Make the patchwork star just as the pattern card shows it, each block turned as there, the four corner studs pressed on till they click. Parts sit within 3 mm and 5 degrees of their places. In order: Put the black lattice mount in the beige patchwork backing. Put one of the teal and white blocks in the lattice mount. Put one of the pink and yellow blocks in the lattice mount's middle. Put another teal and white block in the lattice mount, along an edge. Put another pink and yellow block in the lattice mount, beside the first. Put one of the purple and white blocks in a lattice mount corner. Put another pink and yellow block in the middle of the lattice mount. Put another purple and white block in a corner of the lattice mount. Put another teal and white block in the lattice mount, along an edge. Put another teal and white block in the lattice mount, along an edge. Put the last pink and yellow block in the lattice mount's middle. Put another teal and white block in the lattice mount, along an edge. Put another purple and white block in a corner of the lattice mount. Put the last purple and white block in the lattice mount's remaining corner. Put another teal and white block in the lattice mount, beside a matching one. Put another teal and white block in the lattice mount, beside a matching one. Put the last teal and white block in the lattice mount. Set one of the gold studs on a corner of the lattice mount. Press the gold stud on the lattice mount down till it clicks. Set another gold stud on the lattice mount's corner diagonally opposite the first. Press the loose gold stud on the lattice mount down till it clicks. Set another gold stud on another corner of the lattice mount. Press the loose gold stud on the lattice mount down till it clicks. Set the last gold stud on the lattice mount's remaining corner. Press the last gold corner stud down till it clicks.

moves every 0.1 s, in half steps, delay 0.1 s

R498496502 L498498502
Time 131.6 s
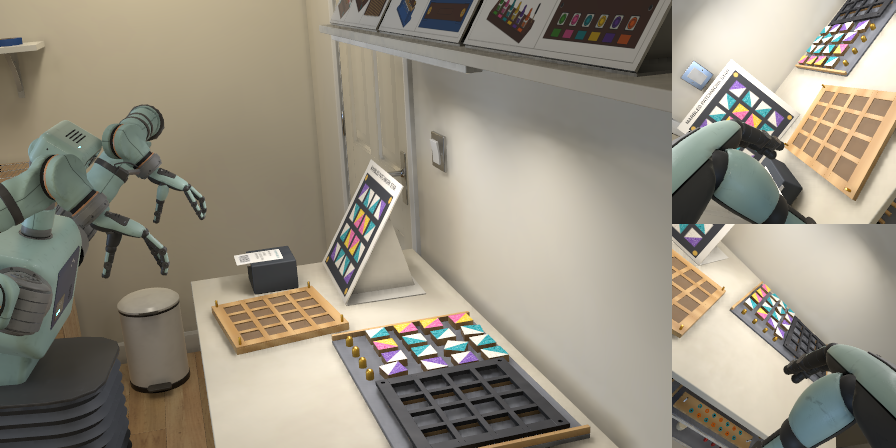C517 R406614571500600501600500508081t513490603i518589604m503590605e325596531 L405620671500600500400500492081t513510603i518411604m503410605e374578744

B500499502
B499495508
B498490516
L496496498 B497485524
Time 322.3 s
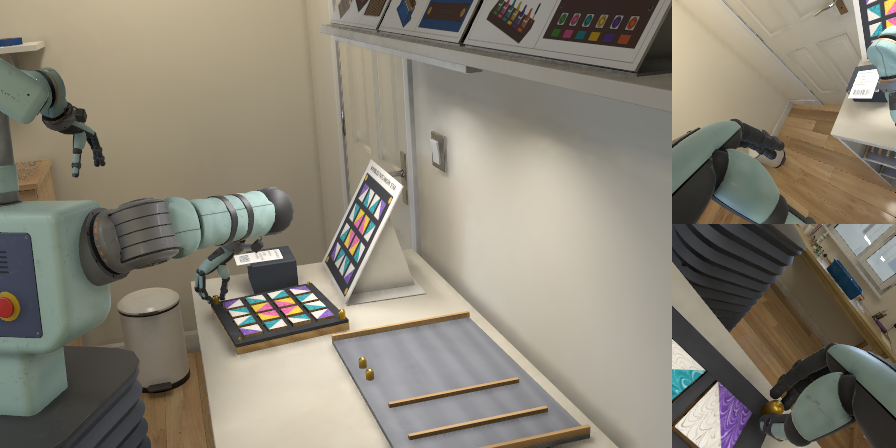C517 R419670673500600500406500466016t512524604i518553605m503553605e461605618 L364586658500600500477499403081t513510603i518411604m503410605e284533631

hold
R499490497
R499484497
R501482498
R500484500
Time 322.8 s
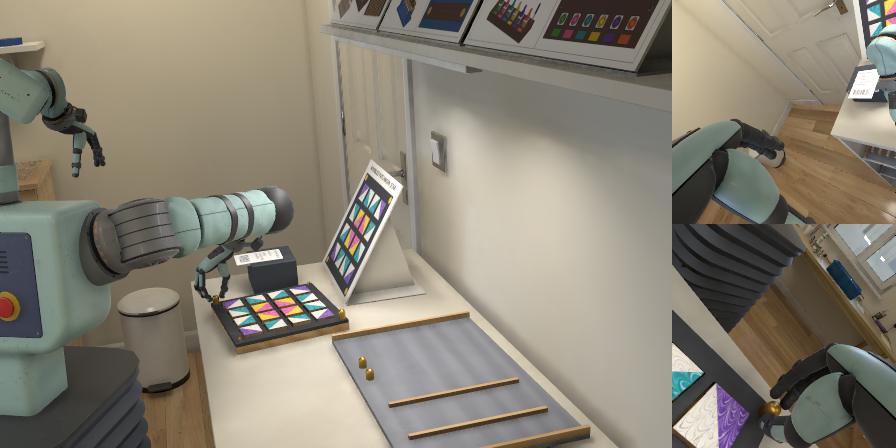C517 R419668673500600500406500466016t512525604i518553605m503553605e461604618 L364586658500600500477499403081t513510603i518411604m503410605e284533631

R498488499
R499494497
hold
hold
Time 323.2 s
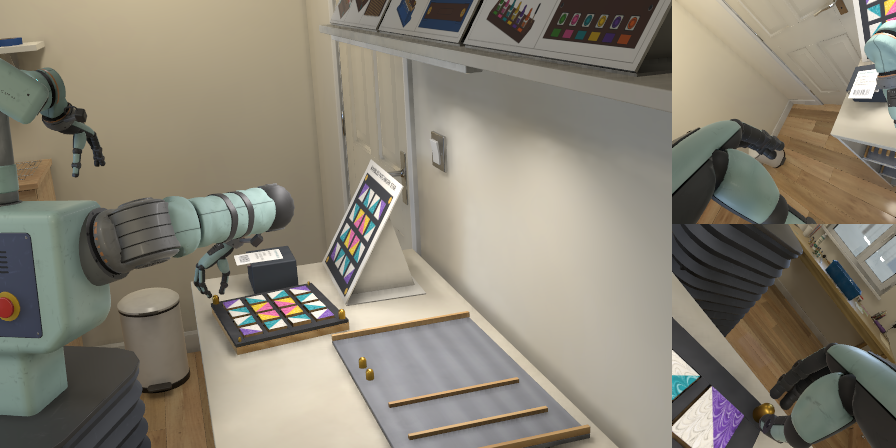C517 R419666674500600500406500466016t512525604i518553605m503553605e462604618 L364586658500600500477499403081t513510603i518411604m503410605e284533631

R499498497501500498500t500501501i500497500m500497500
Rt500503501i500495500m500495500
R499498497t500504500i500495500m500495500
R500500500t500506500i500495500m500495500
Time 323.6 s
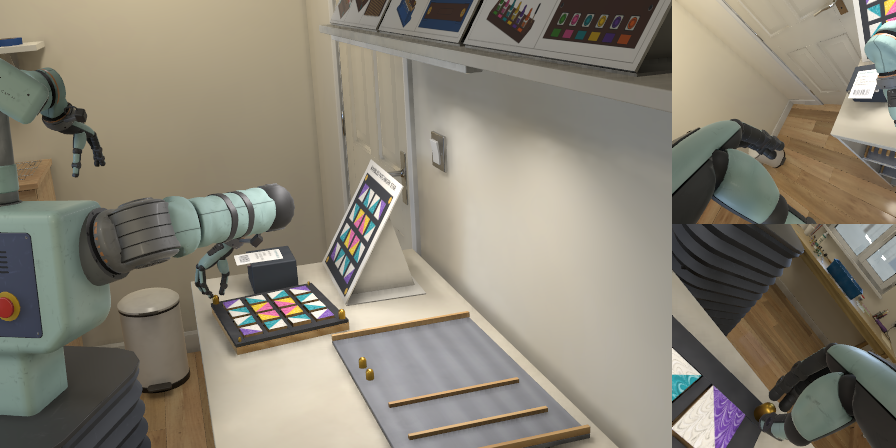C517 R419667674501600500406500466010t513527605i518549605m503549605e462603618 L364586658500600500477499403081t513510603i518411604m503410605e284533631

R500506500t500506500i500495500m500495500
R499510497t500505500i500496500m500495500
R500512500t500502499i500498499m500499499
R502516501t501510496i499494497m501498498
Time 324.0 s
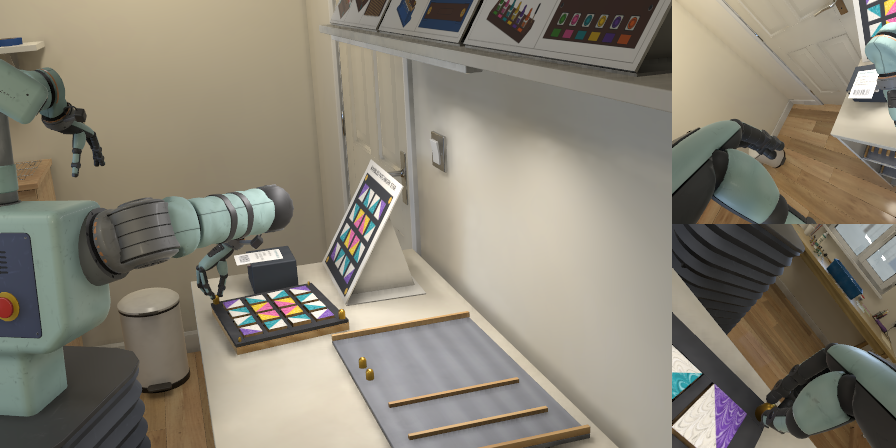C517 R419668674500600500406500466004t512530605i518547606m503546606e461604618 L364585657500600500477500403081t513510603i518411604m503410605e284533631

R502516501t502518493i499489495m501495497
Rt503522491i498485494m501493497
hold
hold
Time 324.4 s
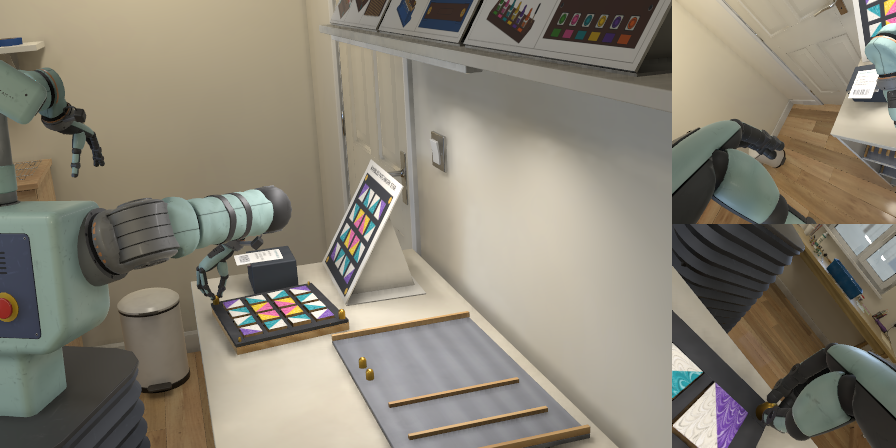C517 R419668674500600500406500466003t513531604i516547606m503546605e460605619 L364585657500600500477500403081t513510603i518411604m503410605e284533631

R501492498t502516494i500488495m501495497
R500472494500504500500t501506498i501496498m500498499
R514464480500512500500t500497501i501502501m500500499
R535464460500520500500t500491502i501507501m500508502
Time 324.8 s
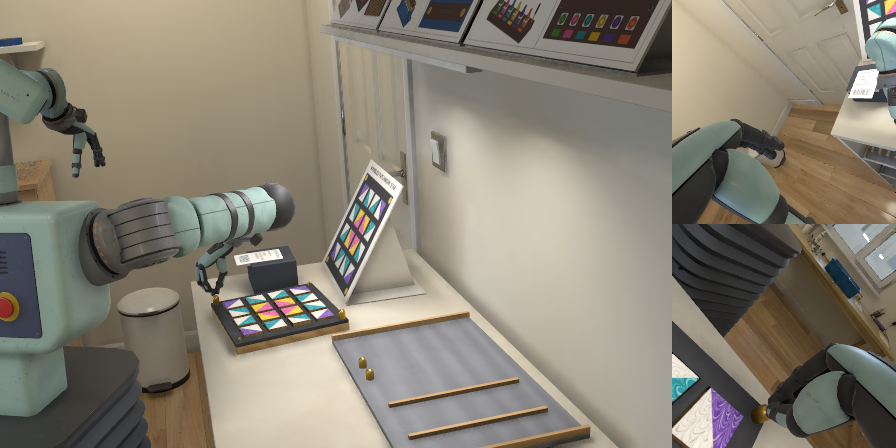C517 R420664672500600500405500470000t513535603i516546605m503544604e465602615 L364586658500600499477499403081t513510603i518411604m503410605e284533631

R557470436500530500500t500486501i501511500m500513501
R574478419500540500500
R583486412499546502500
R586490411499548502500
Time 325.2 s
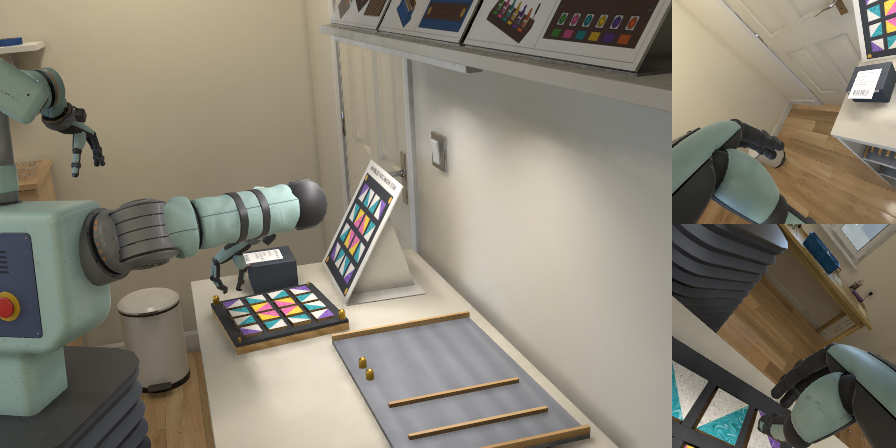C517 R436659656501600501400501498021t513522604i517556605m503556605e482597593 L364585657500600500477500403081t513510603i518411604m503410605e284533631

R583494412497548501500e548460375
R583496412497546501500
R583496412497546501500
R583500412497548501500
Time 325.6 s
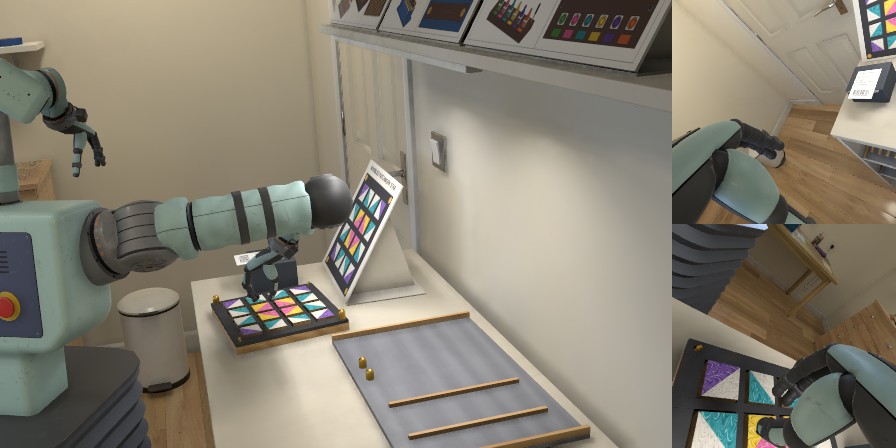C517 R455659637500600500406500534023t513521604i517557605m503557605e490587566 L364586658500600499477499403081t513510603i518411604m503410605e284533631

R583502412500546500500
R583502412500546500500
R582504414498546499500
R582508414498546499500
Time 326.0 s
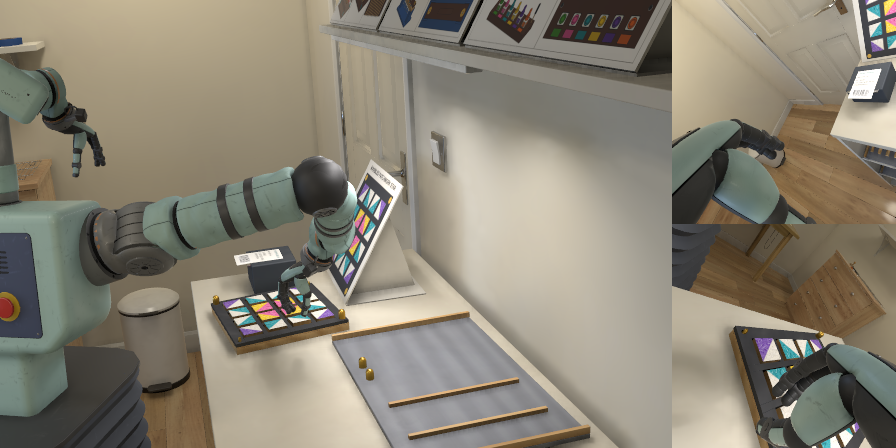C517 R474660618500600500425500566023t513521604i517557605m503557605e487574545 L364585657500600500477499403081t513510603i518411604m503410605e284533631

R582510414500546500500
R582510414500546500500
R577512418498544499500
R567512427498540499500e487492472
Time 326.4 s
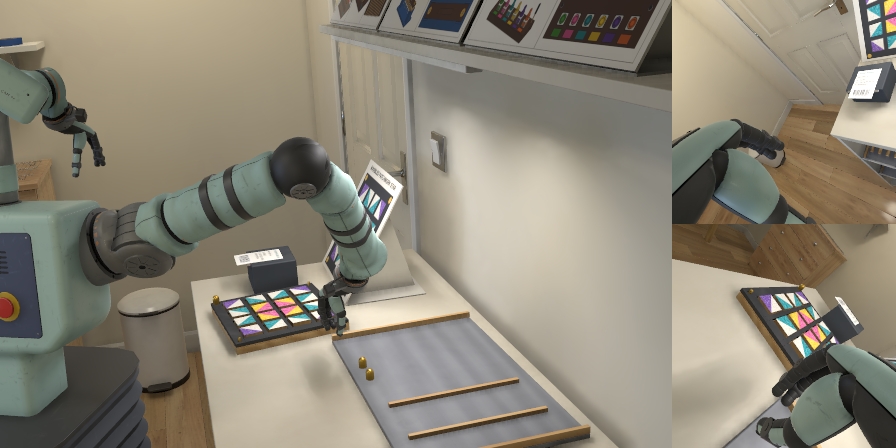C517 R492663599500600500452500588023t513521604i517557605m503557605e482566537 L364586657500600500477499403081t513510603i518411604m503410605e284533631

R551508447500530500500e493500480
R530504467500518500500
R511500483
hold
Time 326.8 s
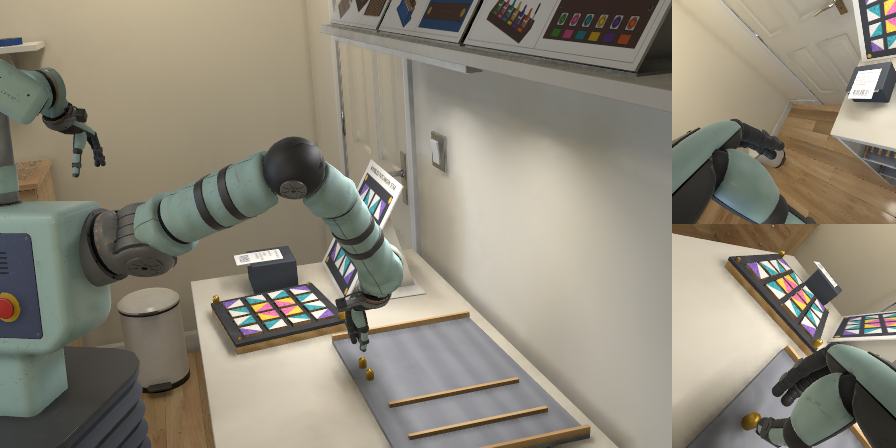C517 R500665591499600500466500594023t513521604i517557605m503557605e481566534 L364586657500600500477499403081t513510603i518411604m503410605e284533631

hold
hold
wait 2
R497498501
hold
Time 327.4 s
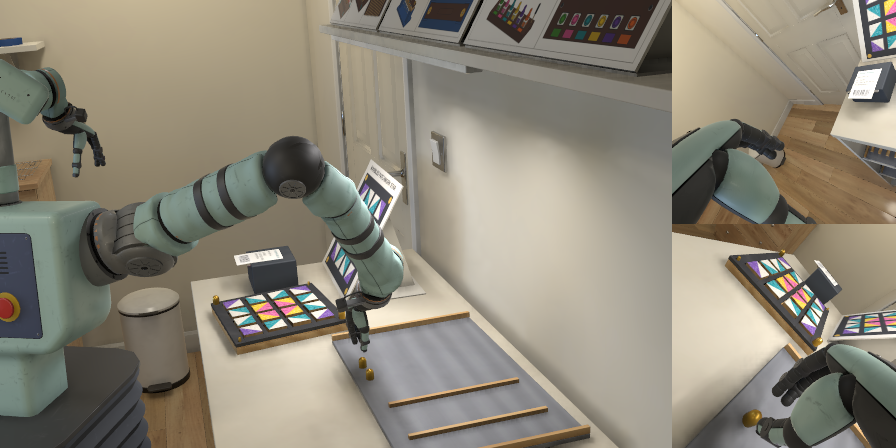C517 R500665591500600500466500594023t513521604i517557605m503557605e481566534 L364586657500600500477500403081t513510603i518411604m503410605e284533631

hold
hold
R498510499500502500500
R498526499
R498532499501500498500
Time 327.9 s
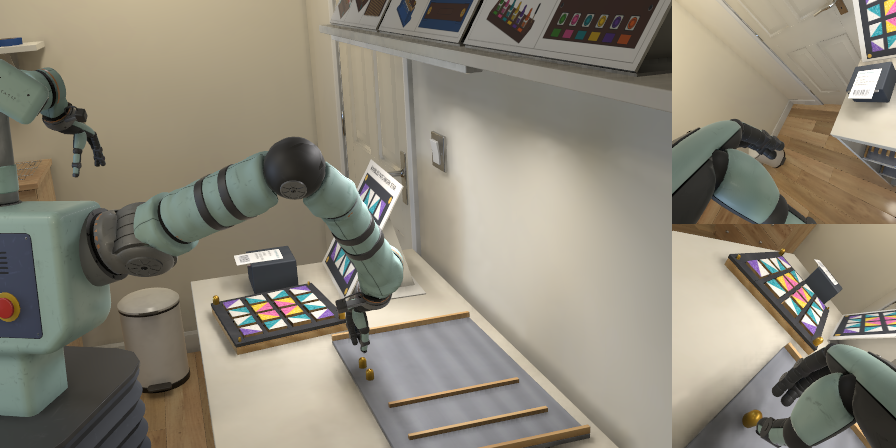C517 R500667591499600500467500594023t513521604i517557605m503557605e482568535 L364586657500600500477500403081t513510603i518411604m503410605e284533631

R498528499
R498520499
R498512499
hold
